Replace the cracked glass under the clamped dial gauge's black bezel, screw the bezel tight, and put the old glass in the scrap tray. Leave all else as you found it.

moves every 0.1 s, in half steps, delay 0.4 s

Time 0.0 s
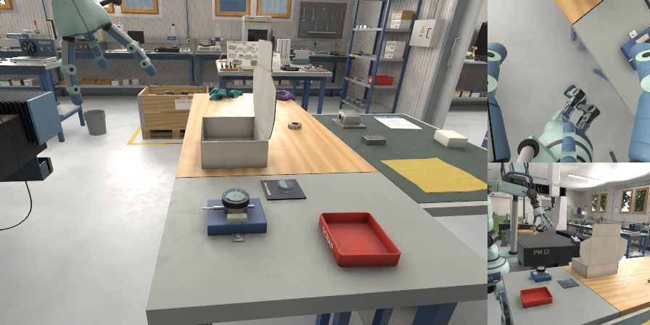C526 R431525393516593533553520417142t500418647i571541647m429541647e397461289

hold
B503503500
B511509500
B520517500
B528525500
B532528500
B532527500
B527523500
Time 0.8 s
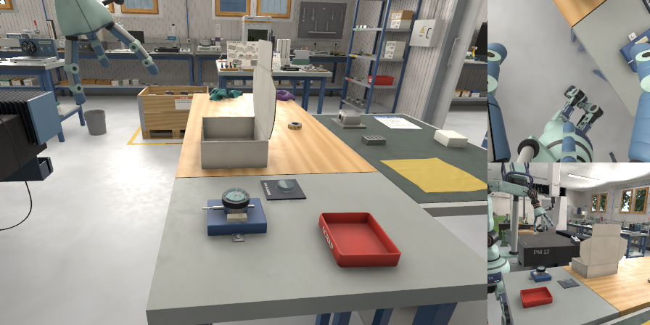C526 R433525396517593534553521417142t500418647i571541647m429541647e398461291

B517515500
hold
hold
hold
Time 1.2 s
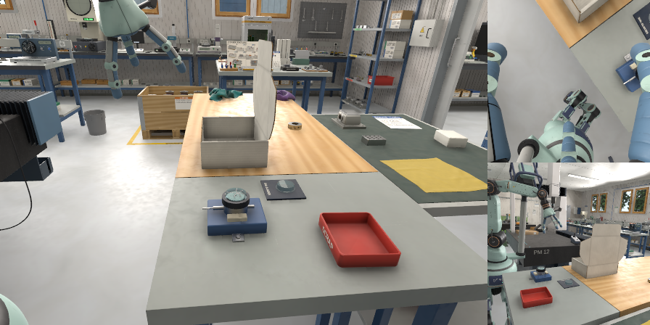C526 R444525411516593533552520417142t500418647i571541647m429541647e409461304

hold
hold
hold
hold
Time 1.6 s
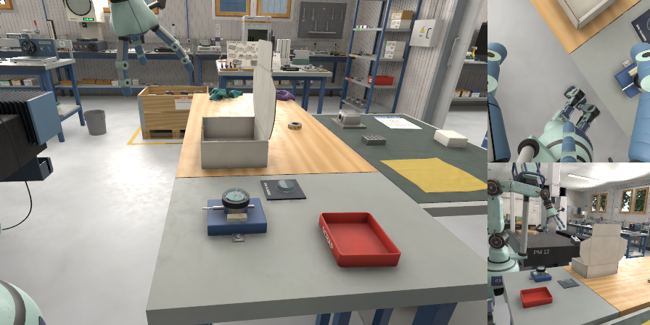C526 R446525413516593533552520417142t500418647i571541647m429541647e412461309

R527506479505518503500t500505500i495497500m505497500
R556516457514536507500t500512500i490494500m510494500
R571530444516544507500i490494500m510494500
R574540442515544505500t500509499i491495499m509495499
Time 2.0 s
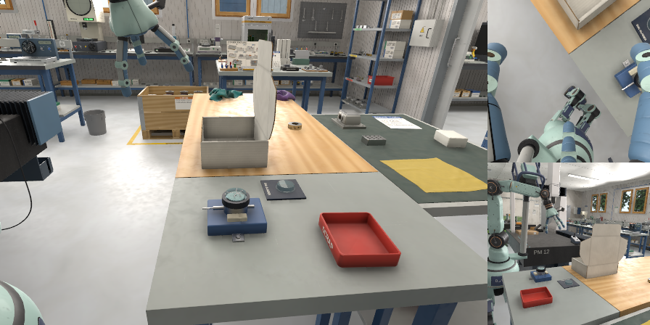C526 R446525413516593533552520417142t500418647i571541647m429541647e412461309

R574552445513544502500t500506500i491495500m509495500
R571560447510542499500t500506500i490495500m510495500
R568564450507538496500t500506500i490494500m510494500
R565568452505534496500t500507500i490494500m510494500
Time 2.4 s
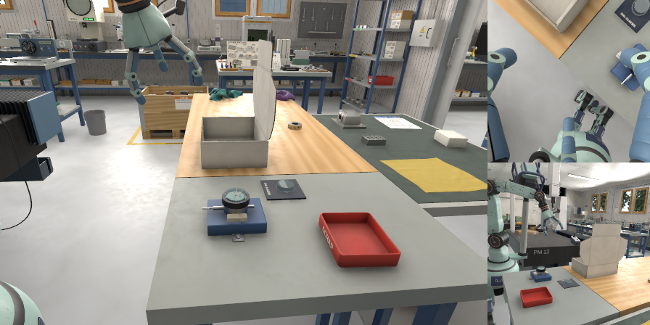C526 R458530405521590537529531409124t500430647i560535647m440535647e408460304

R563572454498538507500t500508500i496498500m504498500
R560570456493542519500t500508500i496498500m504498500
R555564466485544531500t500508500
R549558471479544540500t500500501i494496499m506496499
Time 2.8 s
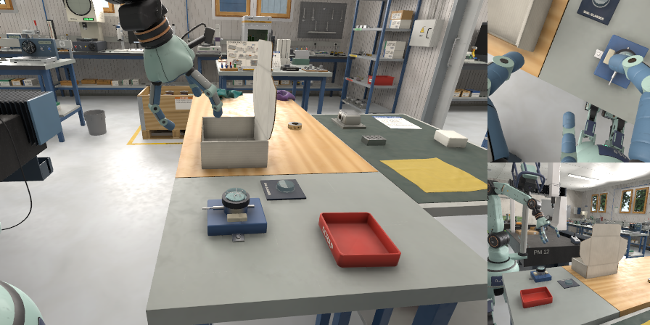C526 R473542393532587536501538407101t500438647i549528647m451528647e404460304

R546556474474540543500t500510499i480488496m520488496
R543556473474536541500t500501500i497498500m503498500
R539554475479530528500t500502500i505503501m495503501
R531546478487524516500t500498500
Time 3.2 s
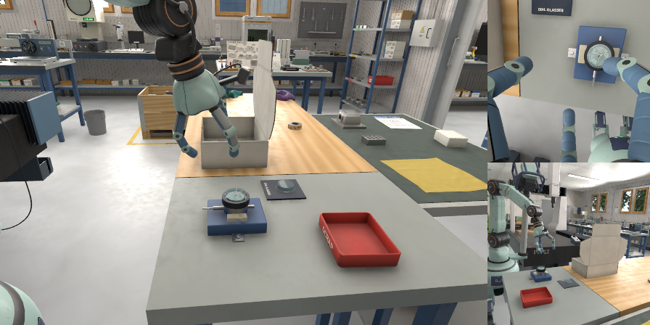C526 R485557384525595520467528410087t500447647i544526647m456526647e411460314

R516526488495514507500
R505508496
hold
hold
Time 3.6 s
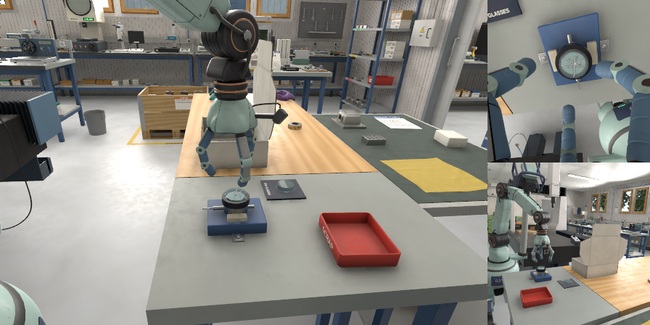C526 R494569378502600501441502419078t500450647i539523647m461523647e429466329

R498522501t500505500i496498500m504498500
R497544500
R497546500t500505500i496498500m504498500
R499536498t500504499i495497499m505497499
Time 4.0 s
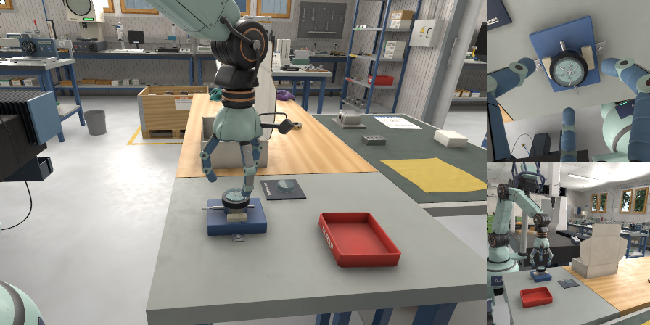C526 R495571377500600500437500422084t500450647i543525647m457525647e433468331

R500524500t500512498i485491497m515491497
R500514500t500504499i495497499m505497499
Rt500498501i503502501m497502501
R500502500i508505501m492505501
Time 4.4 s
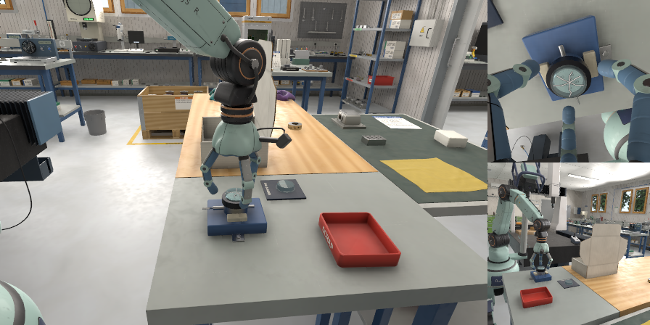C526 R494579377500600500438500422075t500455647i539523647m461523647e435469332

Rt500496501i506503501m494503501
Rm498501500
Rt500505500i496498500m504498500
Rt500505500
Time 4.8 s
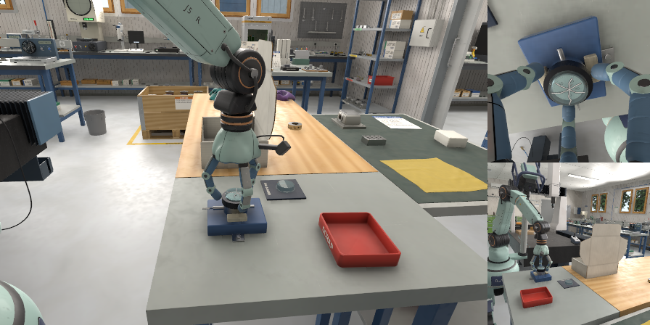C526 R494582377500600500438500422065t500459646i534520646m465520646e436470333

Rt500505500m504498500
Rt500505500i496498500m504498500
Rt500505500i496497500m504497500
Rt500505500i496497500m504497500
Rt500501500i496498500m504497500
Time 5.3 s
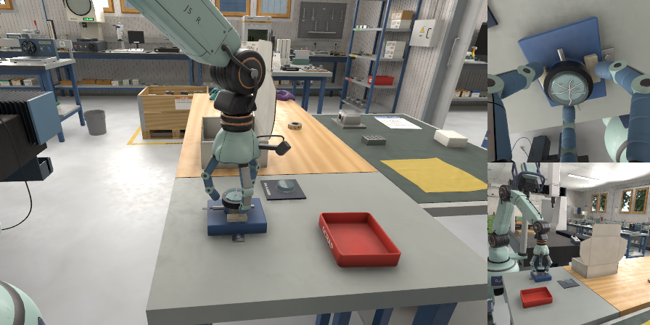C526 R494582377500600500438500422065t500460647i535521646m465521646e436470333

Ri496498500m500500501
Rt500508498i492496498m508496498
Rt500521493i478487491m523487490
Rt500531487i466480481m535480480
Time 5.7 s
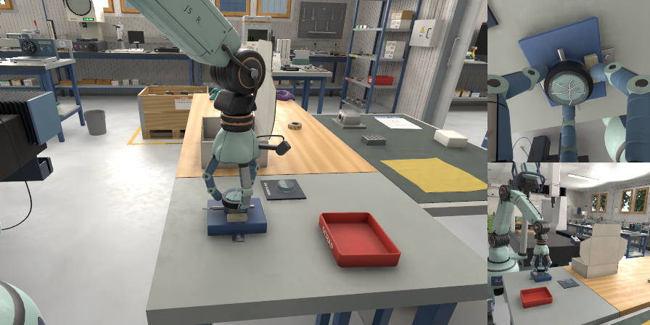C526 R494582377500600500438500422056t500464647i531518646m469518647e436470333

Rt500532485i464479478m537478477
R497500500500494500500m536478478
R497500500500454500500
R500498500500412500500
R499498498498392501500
R499498498500390500500
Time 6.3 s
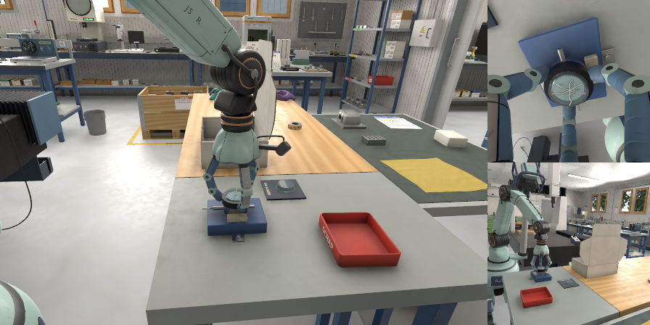C526 R494582377500600500438500422050t500467646i528516646m471518646e436470333

R499498498500390500500
R499498498500388500500
R499498498500390500500
R499498498500390500500
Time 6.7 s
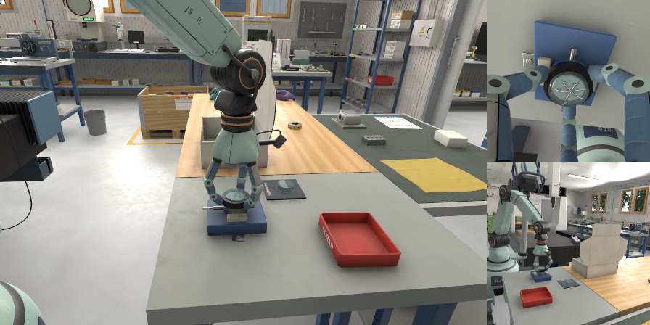C526 R494582377500600500487500401050t500467646i528516646m471518646e437470333

R499498498500388500500m535476478
R499498498500388500500
R500498497500390500500
R500498497500390500500
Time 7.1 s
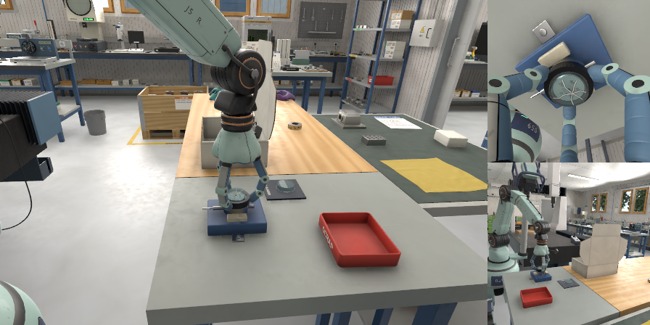C526 R494582377500600500563500423050t500467646i528516646m471518646e436470333

R500496497500388500500
R502496499499390498500
R502496499499390498500
R502496499500390500500
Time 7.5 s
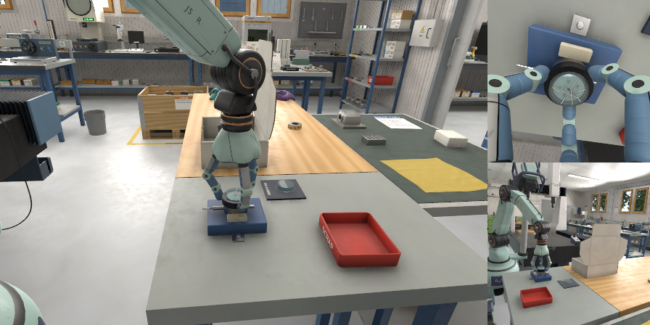C526 R494582377500600500600500494050t500467646i528517646m471517646e436470333

R502496499500390500500
R502496499500388500500
R502496499500388500500
R500496500500390500500
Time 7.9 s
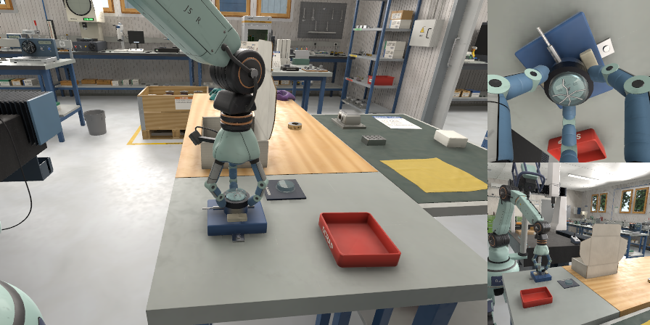C526 R494582377500600500571500570050t500467646i528517646m471517646e436470333

R500496500500390500500
R500496500500390500500
R500496500502388499500
R500496500502388499500
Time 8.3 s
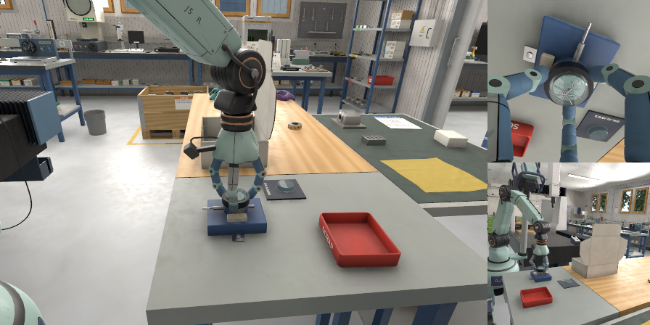C526 R494582377500600500497500600050t500467646i528517646m471517646e436470333

R500496500500390500500
R500496500500390500500
R498496501500390500500
R498496501500398500500
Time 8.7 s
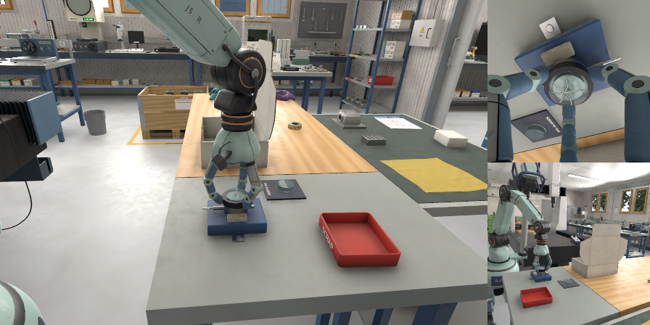C526 R494582377500600500424500565050t500467646i528517646m471517646e436470333

R498496501500436500500
R498496501500476500500
hold
hold
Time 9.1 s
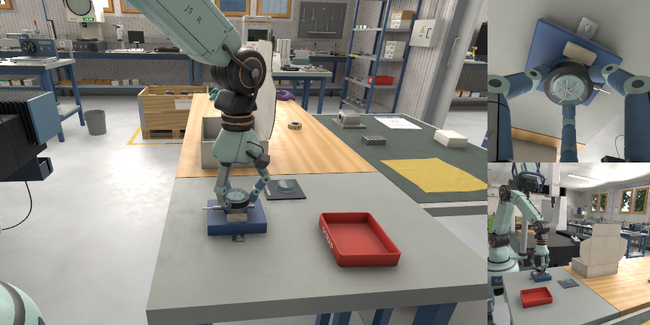C526 R494582377500600500401500488050t500467646i528517646m471517646e436470333

Rt500524491i472483486m528481486
Rt500508498i490494497m510493497
Rt500499500i501500500m499500500
Rt500497500i502502500m498501500
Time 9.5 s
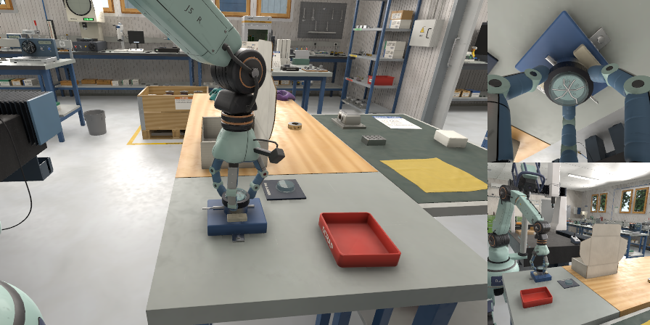C526 R494582377500600500408500460051t500466646i528517646m471517646e436470333

Rt500496500i504502500m496502500
Rt500493500i506504500m494503500
Ri506503500
Rt500497500i504502500
R502500499500508500500i501501500
R500500500500546500500
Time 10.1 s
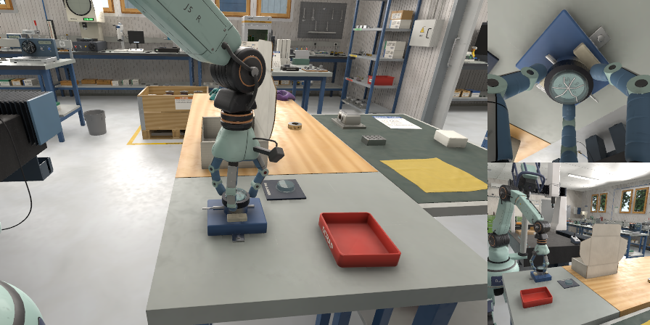C526 R494581377500600500408500460059t500462646i532519647m468519646e436470333

R500500500500588500500
R500500500500606500500
R499500498500610500500
R499500498500610500500
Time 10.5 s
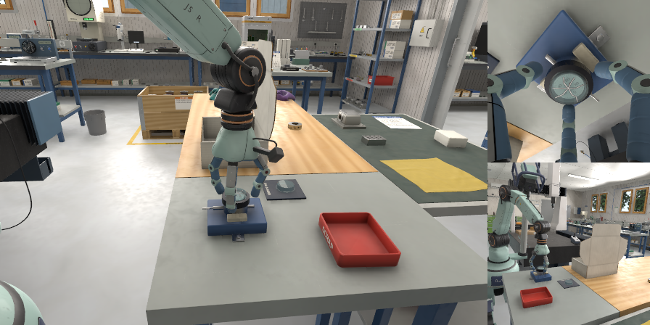C526 R494581377500600500406500466068t500458646i536521647m464521646e436470333

R500500500500612500500
R500502500500610500500
R500502500500610500500
R500500500500610500500
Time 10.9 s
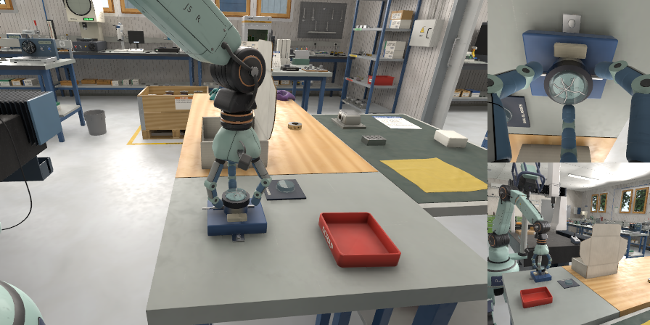C526 R494581377500600500414500552068t500458646i536521647m464521646e436470333

R500500500500610500500
R500500500500612500500
R500500500500610500500
R500500500501610502500
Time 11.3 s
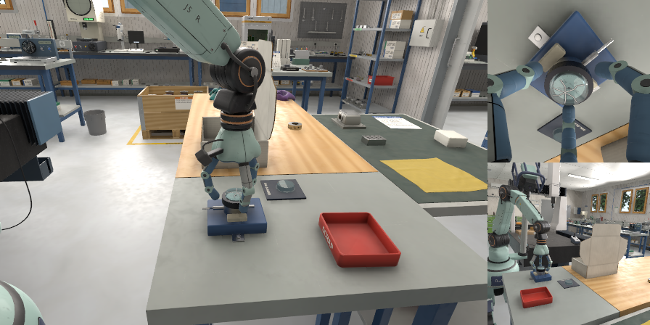C526 R494581377500600500470500595068t500458646i536521647m464521646e436470333

R500500500501610502500
R500500500500612500500
R500500500500612500500
R500502500500610500500
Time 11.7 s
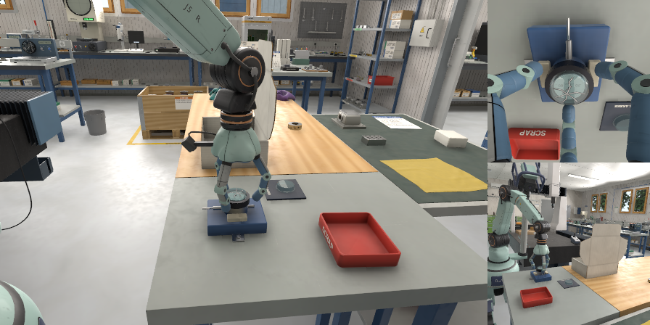C526 R494581377500600500550500587068t500458646i536521647m464521646e436470333

R500502500500610500500
R500500500500610500500
R500500500500610500500
R500500500500610500500
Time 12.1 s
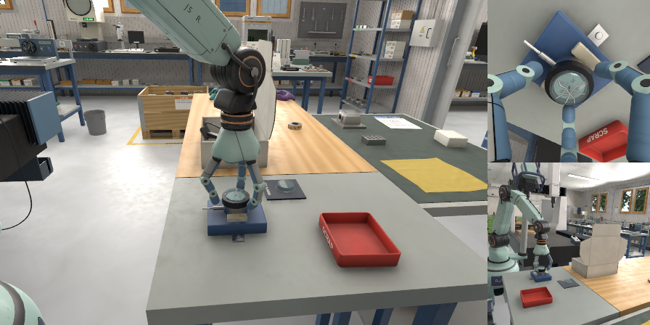C526 R494581377500600500598500521068t500458646i536521647m464521646e436470333

R500500500500610500500
R500500500500612500500
R500500500500610500500
R500500500500610500500
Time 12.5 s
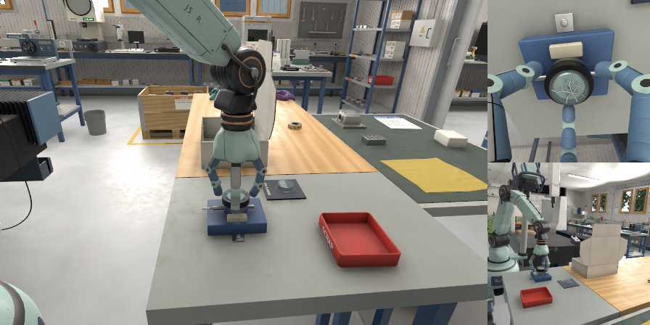C526 R494581377500600500582500443068t500458646i536521647m464521646e436470333

R500500500500610500500
R500500500500612500500
R500500500500604500500
R500500500500564500500
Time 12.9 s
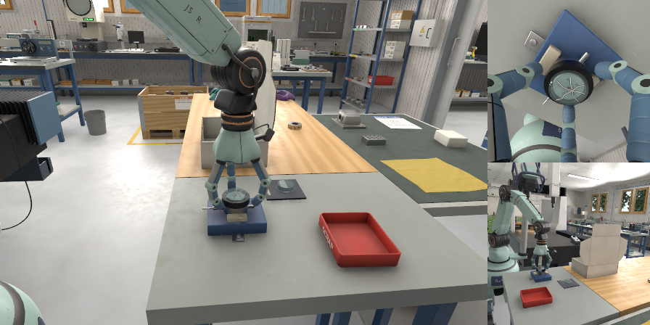C526 R494581377500600500514500401068t500458646i536521647m464521646e436470333

hold
hold
hold
Rt500505500i496497500m504498500
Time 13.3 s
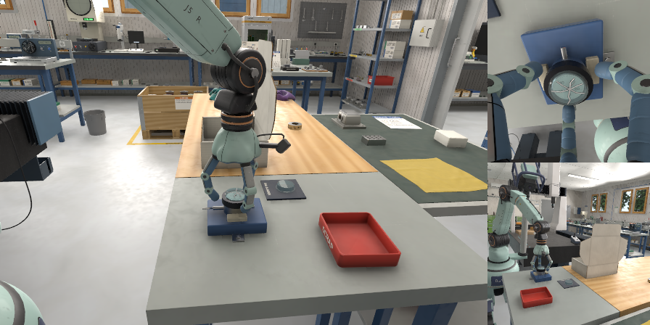C526 R494581377500600500441500419068t500458646i536521647m464521646e436470333

hold
Rt500505500i496497500m504498500
Rt500505500i496497500m504498500
Rt500505500i496498500m504497500
Rt500500501i496498500m504497500
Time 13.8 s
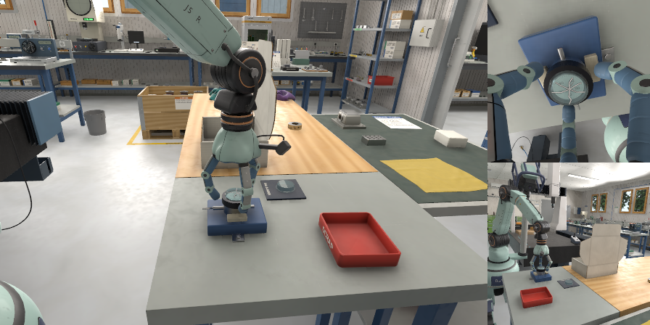C526 R494581377500600500438500422064t500460647i535520647m465520646e436470333

Rt500499500i499500500m504497500
Rt500512496i486492495m514492495
Rt500525490i472484486m527485487
Rt500534485i462478477m537479478
